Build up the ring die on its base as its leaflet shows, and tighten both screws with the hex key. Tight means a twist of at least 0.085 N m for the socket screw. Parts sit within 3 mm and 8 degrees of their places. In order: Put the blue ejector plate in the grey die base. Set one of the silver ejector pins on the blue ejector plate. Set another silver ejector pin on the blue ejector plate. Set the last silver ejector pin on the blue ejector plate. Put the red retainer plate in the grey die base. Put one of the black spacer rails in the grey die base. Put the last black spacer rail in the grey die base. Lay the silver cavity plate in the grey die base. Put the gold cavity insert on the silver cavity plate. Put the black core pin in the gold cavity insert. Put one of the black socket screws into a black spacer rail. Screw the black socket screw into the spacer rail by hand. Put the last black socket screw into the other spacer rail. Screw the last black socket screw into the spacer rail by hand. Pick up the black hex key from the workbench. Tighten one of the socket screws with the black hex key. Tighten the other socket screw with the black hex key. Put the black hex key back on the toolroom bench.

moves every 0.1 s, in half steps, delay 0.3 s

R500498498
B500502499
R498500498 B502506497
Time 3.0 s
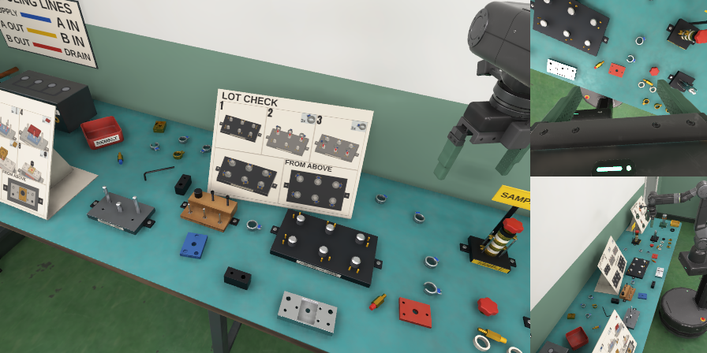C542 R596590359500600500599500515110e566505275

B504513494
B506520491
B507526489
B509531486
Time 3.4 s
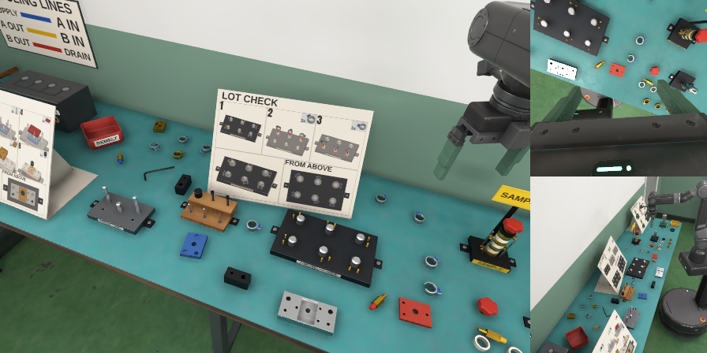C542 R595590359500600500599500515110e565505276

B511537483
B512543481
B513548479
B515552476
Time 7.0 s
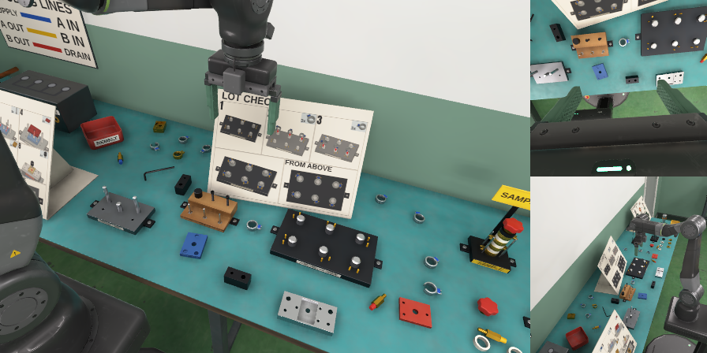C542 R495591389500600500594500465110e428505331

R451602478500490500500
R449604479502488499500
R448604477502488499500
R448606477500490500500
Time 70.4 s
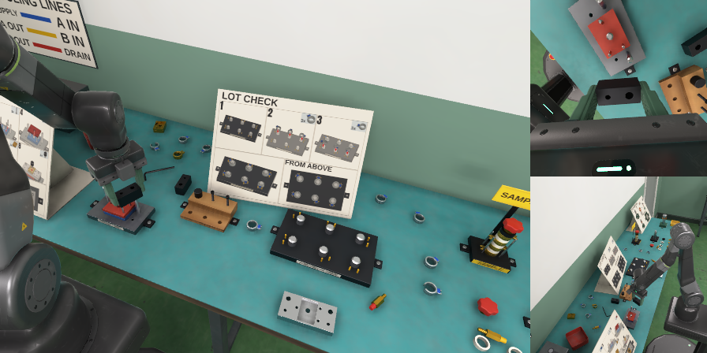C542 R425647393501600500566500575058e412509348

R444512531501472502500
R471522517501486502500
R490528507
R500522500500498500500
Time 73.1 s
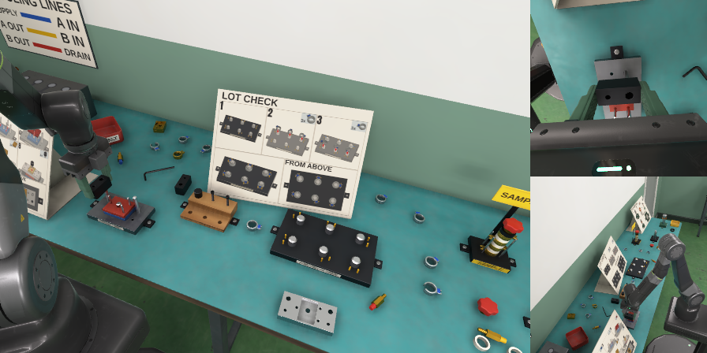C542 R403656405500600500535500594058e399516362

R501506497
R501508497
R501508497
R501508497
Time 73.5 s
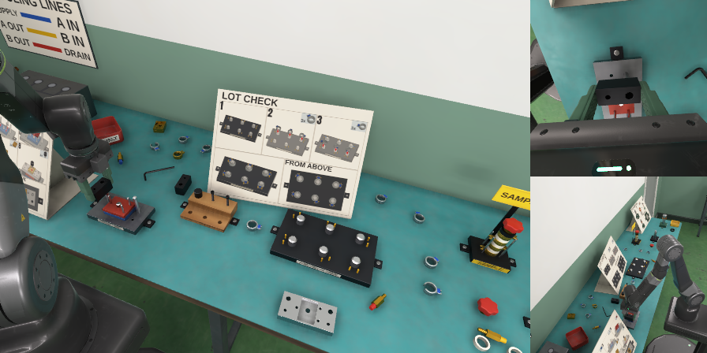C542 R403658405500600500535500594058e398517364

R501508497
R501508497
R501508497
R501508497
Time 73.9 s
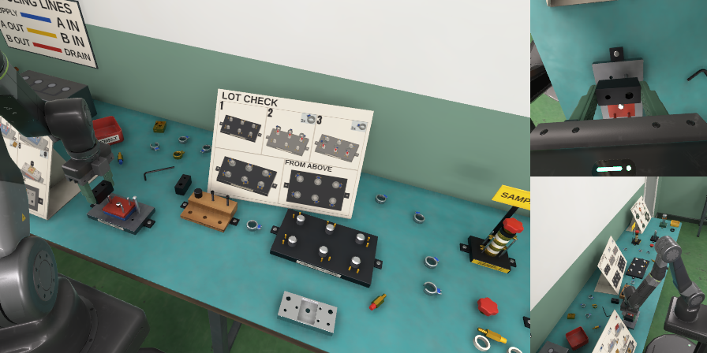C542 R403661405500600500535500594058e397518366

R501506497
R501506497
R501508497
R501508497
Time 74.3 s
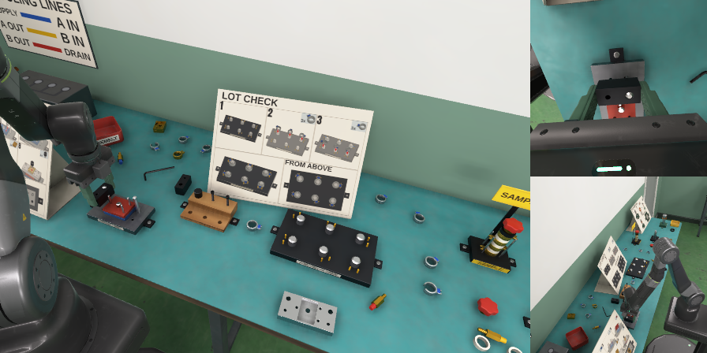C542 R403663405500600500535500594058e397520368

R501508497
R501496497
hold
hold
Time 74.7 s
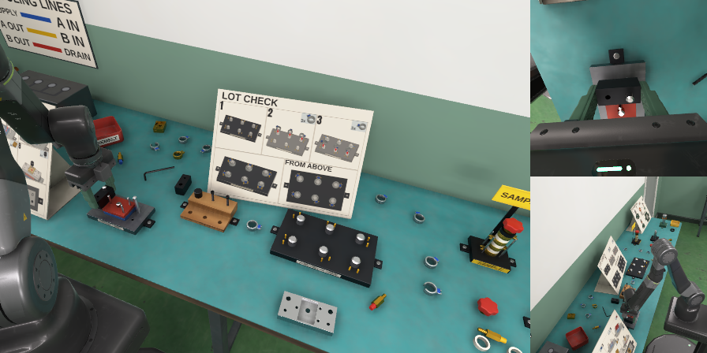C542 R403665405500600500535500594058e396521370

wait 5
R501494497
hold
hold
R499500498
R499504498
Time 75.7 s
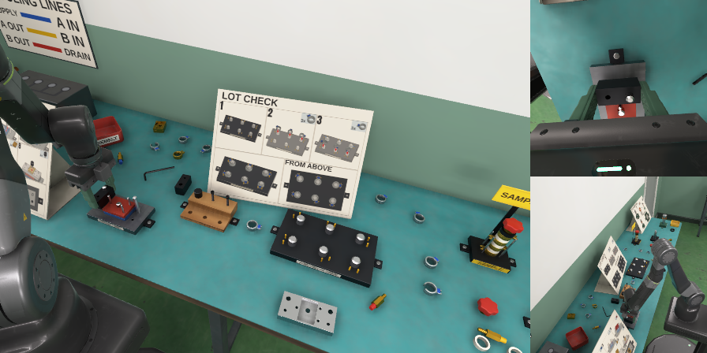C542 R403665405500600500535500594058e396521370

R501506497
R501508497
R501508497
R501508497
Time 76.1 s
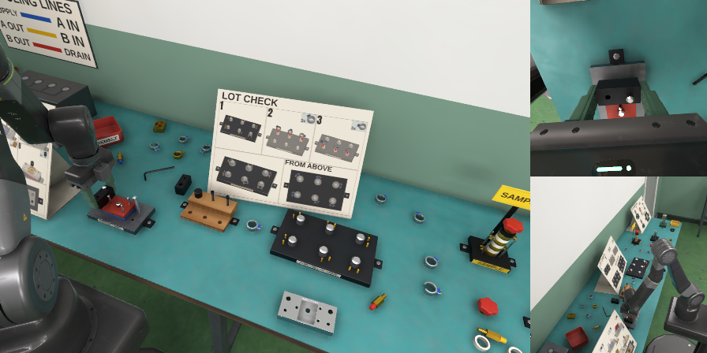C542 R403666405500600500535500594058e396521370

R501506497
R501506497
R501506497
R501506497
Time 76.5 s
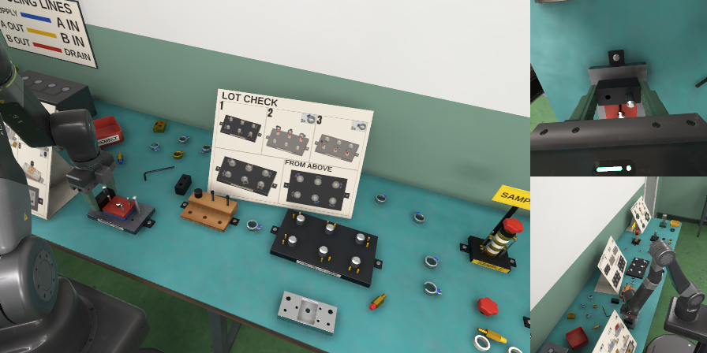C542 R403668405500600500535500594058e395523373

hold
hold
R499498498500500500516
R499500498
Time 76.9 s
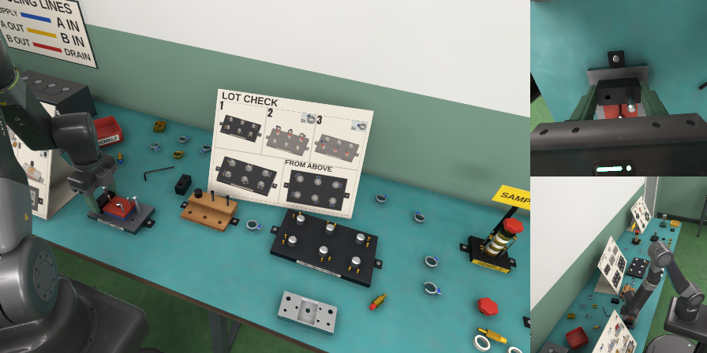C542 R403670405500600500535500594058e395524374

hold
hold
hold
hold
hold
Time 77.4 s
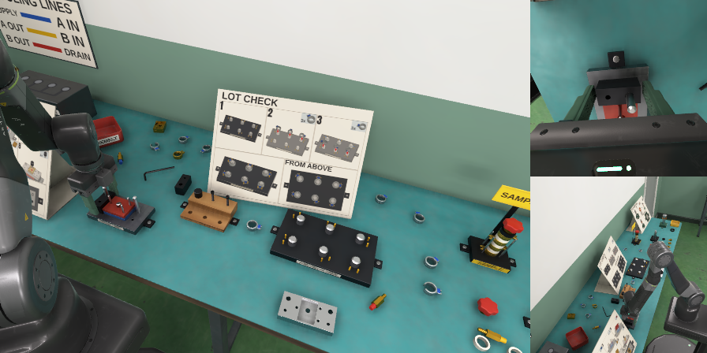C542 R403670405500600500535500594068e395525375

hold
R502476499
R504452498
R507440501
R513442504500498500497
R529448512
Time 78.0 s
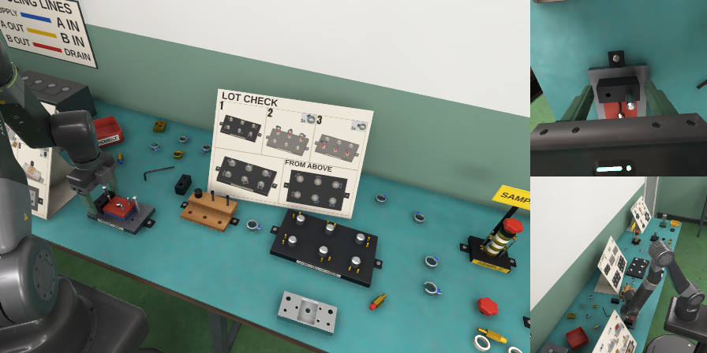C542 R403667406500600500535500594074e395523373

R546458520500496500500
R567470531500494500500
R586480542500494500500
R599490549500494500500
